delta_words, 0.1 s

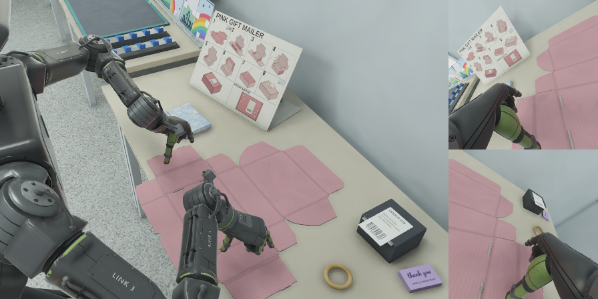R 54 869 624, 1 100 0, 100 -1 9, 72, tips 15 -12 123, 15 105 124, 6 44 75, -10 40 66, -22 39 60. L -137 837 948, 0 100 0, -58 0 -82, 71, tips 15 12 123, 15 -104 124, 6 -44 75, -9 -40 67, -22 -39 59. Base. Camera 1733, 0 66 75, 100 1 0

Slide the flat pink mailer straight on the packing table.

R near 1 close 1t500500500i501500500m500500500r500500500l500500500 L left 1 down 35 near 1 tipaway 0t500500500i500498500m500500500r500500500l500500500 B500500500
